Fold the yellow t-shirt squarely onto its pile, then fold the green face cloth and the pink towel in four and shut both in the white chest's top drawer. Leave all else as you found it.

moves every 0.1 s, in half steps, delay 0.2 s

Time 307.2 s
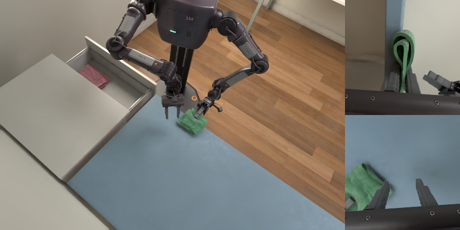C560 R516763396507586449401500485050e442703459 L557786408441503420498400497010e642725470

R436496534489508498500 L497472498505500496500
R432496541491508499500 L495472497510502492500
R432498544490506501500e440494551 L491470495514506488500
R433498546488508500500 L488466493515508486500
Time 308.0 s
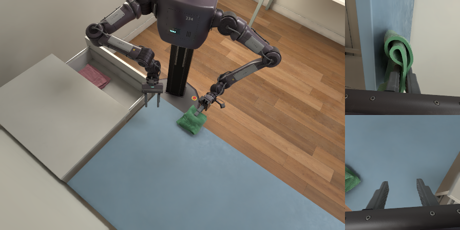C560 R489762412502577437400499496053e415703484 L554774405438523425485403483010e651706469

R438498547489508498500 L484468488515508486500
R441500544491508499500 L482470492514514485500
R446500540491506499500 L479472492511520486500
R448500537491506499500 L475476495511524486500
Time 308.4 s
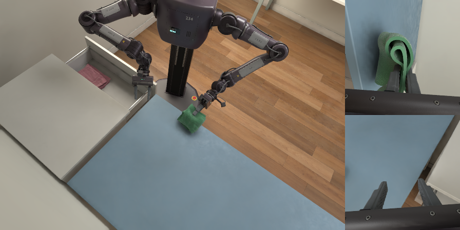C560 R474762424497572430400500503058e404700506 L550766402436539434473408473010e654696469

R451500536490506501503 L473476498511524486500
R452504534490506501500 L471476502511524486500
R453504533491508499500 L469478505511524486500
R456506532491508499500 L468480507510524483500
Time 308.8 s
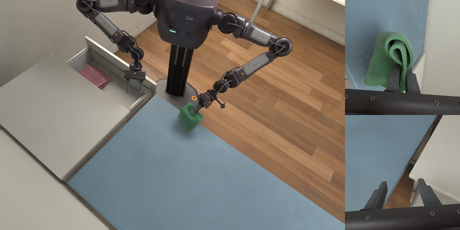C560 R463762432494567426400500508058e401694527 L544760401430550449459413472010e654693468

R457508530492506502500 L468482507510524483500
R457510530492506502500 L472486509511524486500
R458512528490506501500 L475488511508524486500
R459512529490508501500 L477490515505526487500
